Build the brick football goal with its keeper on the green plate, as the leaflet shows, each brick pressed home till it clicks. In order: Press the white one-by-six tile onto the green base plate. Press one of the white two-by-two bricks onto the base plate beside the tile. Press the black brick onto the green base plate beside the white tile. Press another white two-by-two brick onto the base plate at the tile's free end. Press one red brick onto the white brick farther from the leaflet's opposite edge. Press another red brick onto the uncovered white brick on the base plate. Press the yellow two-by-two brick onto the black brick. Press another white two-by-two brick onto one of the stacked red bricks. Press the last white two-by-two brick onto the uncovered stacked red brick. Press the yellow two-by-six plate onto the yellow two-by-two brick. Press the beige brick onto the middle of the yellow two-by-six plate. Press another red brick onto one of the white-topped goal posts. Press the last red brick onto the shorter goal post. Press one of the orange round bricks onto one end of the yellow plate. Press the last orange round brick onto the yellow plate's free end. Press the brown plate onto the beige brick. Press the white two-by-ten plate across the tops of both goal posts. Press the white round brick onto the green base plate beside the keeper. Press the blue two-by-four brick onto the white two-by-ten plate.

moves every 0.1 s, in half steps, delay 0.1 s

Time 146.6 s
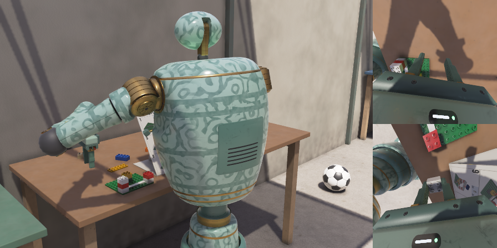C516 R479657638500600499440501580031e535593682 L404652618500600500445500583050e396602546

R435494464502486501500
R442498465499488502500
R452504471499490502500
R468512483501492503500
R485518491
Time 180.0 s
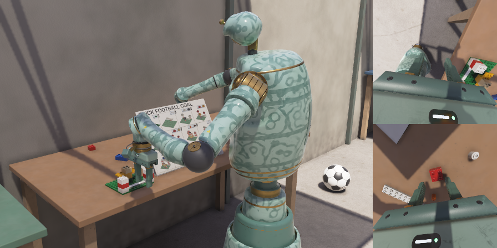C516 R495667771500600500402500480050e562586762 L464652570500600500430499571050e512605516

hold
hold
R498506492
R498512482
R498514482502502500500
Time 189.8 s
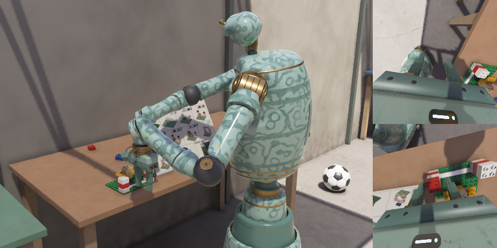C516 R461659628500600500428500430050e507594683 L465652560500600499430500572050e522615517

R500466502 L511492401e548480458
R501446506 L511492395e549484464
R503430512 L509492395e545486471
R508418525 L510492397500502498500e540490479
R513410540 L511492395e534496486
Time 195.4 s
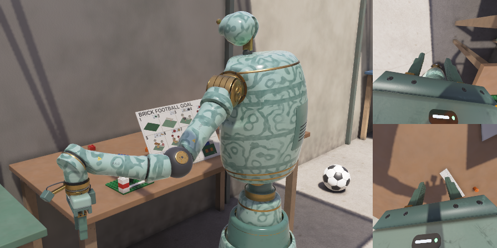C516 R548652782500600500411500454050e611577753 L424654497500600499455501589050e493609519

B509519424
B510520421
B510520419
B510520419
B510521419
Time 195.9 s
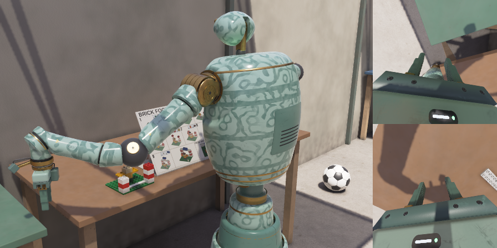C516 R587652777500600500402500482050e639577731 L386654541500600499484501599050e458609541

B509521419
B509520420
B509519422
B509519425
B509518428
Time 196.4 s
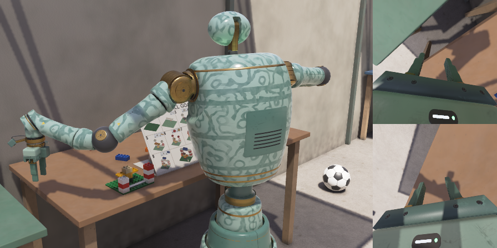C516 R625652759500600500401500513050e660577700 L361654596499600499514501599050e430609575

B508517433
B507516438
B507515443
B506513448
B505511455
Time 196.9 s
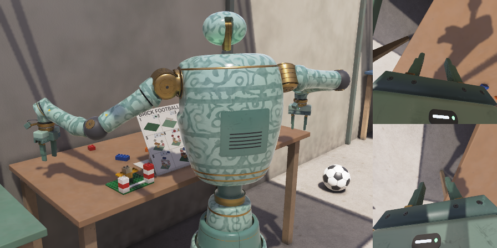C516 R651652737500600500407500538050e670577671 L354654645499600500539501592050e415609608

B504510462
B503508469
B502506477
B502504485
B501502492
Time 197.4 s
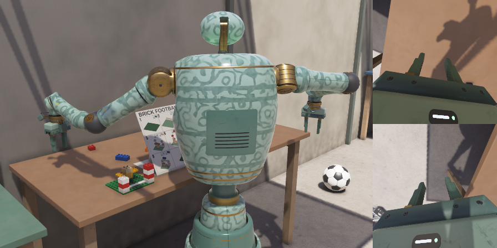C516 R662652723500600500413500550050e672577654 L356654672499600500551501586050e411609626

hold
B500501499
B500501497
B501501495
B501502493
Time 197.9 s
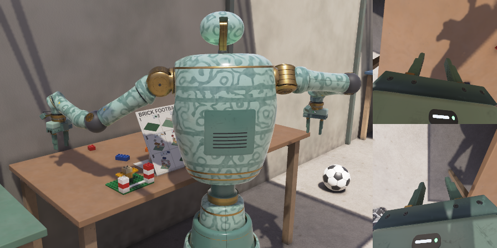C516 R664652720500600500414500552050e672577652 L356654676499600500553501585050e411609629

B501502492
B501502490
B501503489
B501504488
B501504487
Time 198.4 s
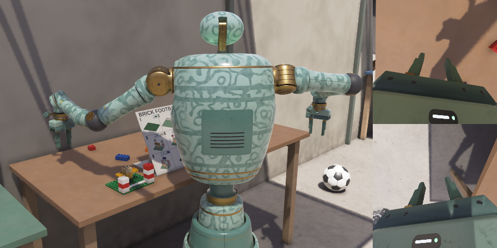C516 R666652716500600500416500555050e672577647 L358654683499600500556501583050e410609635

B502503485
B502504484
B502504484
B502504484
B501504483
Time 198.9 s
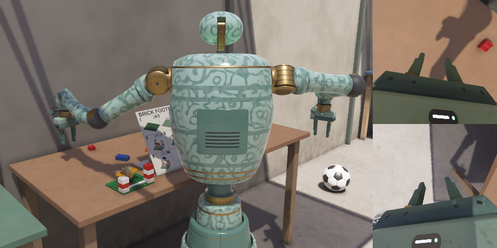C516 R670652709500600500420500560050e672577639 L360654695499600500561501580050e410609644

B501505483
B502505483
B502504483
B502504483
B502504483
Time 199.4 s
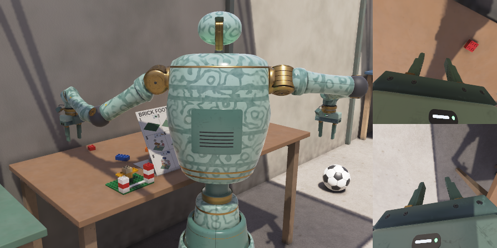C516 R674652702500600500423500564050e672577633 L363654706499600500565501576050e410609651

B502504484
B501504485
B501504486
B501504487
B502503488
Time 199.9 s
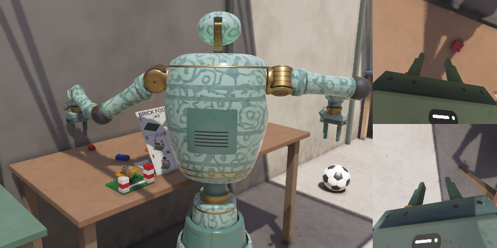C516 R677652695500600500428500569050e670577626 L367654717499600500570501572050e410609660

B502503489
B501502491
B500502492
B500502494
B501501495
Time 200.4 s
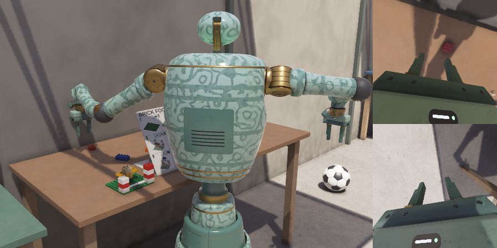C516 R679652690500600500430500572050e669577621 L370654724499600500572501569050e411609665

hold
B500500499
B500501499
B500501498
B500501496
